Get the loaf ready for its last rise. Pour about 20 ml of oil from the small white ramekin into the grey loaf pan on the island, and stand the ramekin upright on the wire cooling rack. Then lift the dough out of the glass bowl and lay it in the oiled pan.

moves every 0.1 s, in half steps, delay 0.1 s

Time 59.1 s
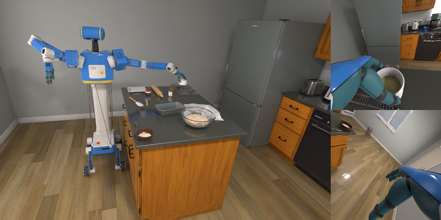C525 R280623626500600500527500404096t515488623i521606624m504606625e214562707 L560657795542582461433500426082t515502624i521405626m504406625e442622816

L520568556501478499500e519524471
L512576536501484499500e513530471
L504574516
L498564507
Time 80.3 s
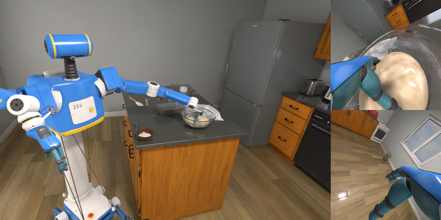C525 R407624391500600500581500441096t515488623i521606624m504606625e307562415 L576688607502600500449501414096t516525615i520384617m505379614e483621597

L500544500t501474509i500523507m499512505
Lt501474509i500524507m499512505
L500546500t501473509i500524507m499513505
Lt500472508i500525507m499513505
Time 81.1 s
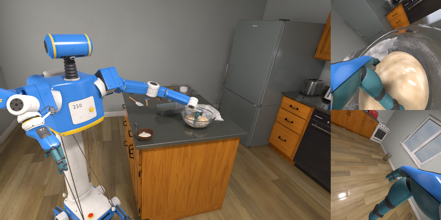C525 R407623391500600500581500441096t515488623i521606624m504606625e307562415 L577688607503600500449502414096t516519619i520390620m505384617e483621597

Lt500469506i500526506m499514505
Lt500468506m499514504
Li500525505m499514504
Lt500467505i500526506m499515504
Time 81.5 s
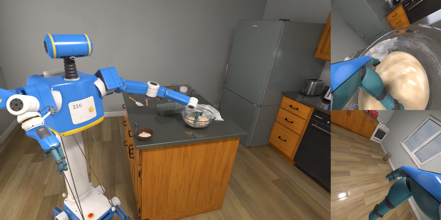C525 R407623391500600500581500441096t515488623i521606624m504606625e307562415 L577688607503600501449502414096t516517620i520393623m505387620e483621597

Lt500467505
Lt500467504i500526505m499515504
Lt500466504i500527505m499515504
hold
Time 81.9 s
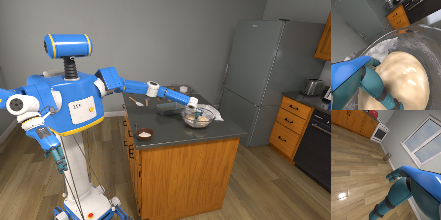C525 R407623391501600500581500441096t515488623i521606624m504606625e307562415 L577688607503600501449502414096t516514621i520395624m505389621e483621597

Lt500464503i501528504m499516504
Lm499516504
Lt501465503i501527504
Lt501465502i500527503m499516503
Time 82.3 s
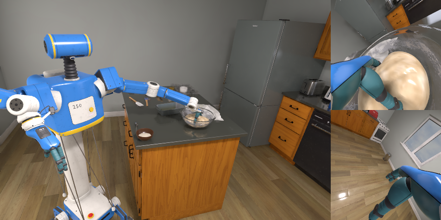C525 R406623391501600500581500441096t515488623i521606624m504606625e307562415 L577688607503600501449502414096t516511622i520399625m505392623e483621597

Lt501465502i500527503
Lt501465502m499516503
Lt501462503i500530501m499521501
Lt501457503i501533499m499522501
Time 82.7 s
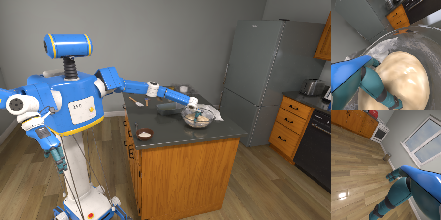C525 R406623391501600500581500441096t515488623i521606624m504606625e307562415 L577688607503600501449502414096t516508623i520400626m506394624e483621597

hold
hold
hold
L500544497i500527498
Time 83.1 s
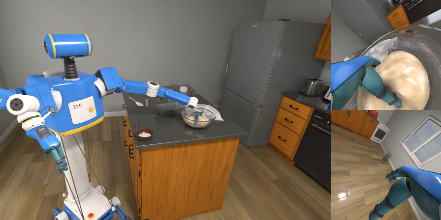C525 R407623391501600500581500441096t515488623i521606624m504606625e307562415 L577688607503600500449502414088t515506625i520407626m506400625e483621597

L500536497
L500530500m498516500
L500522500t501461500i500527498m498516500
L500516500m499516500
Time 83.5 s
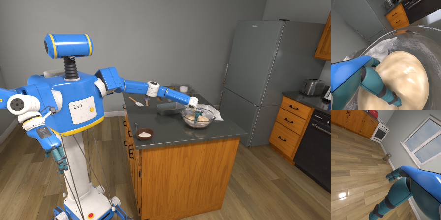C525 R407623391500600500581500441096t515488623i521606624m504606625e307562415 L577688607502600500449501414084t515503625i520408626m506401625e483621598

L499508499m499516500
L499502499t502461499i501526498
L499494501
L499482501m499515500
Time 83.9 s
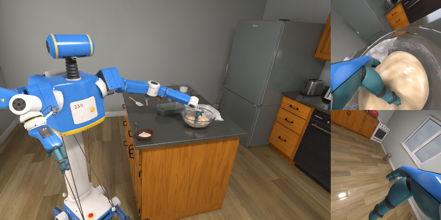C525 R408623391500600500581500441096t515488623i521606624m504606625e307562415 L577687607501600500449500414080t515501626i519410625m505403625e482620599

L499472501t502463498i501525498
L497462500m499515499
L497454500i501524497e501472507
L496444498t502465497m499514499
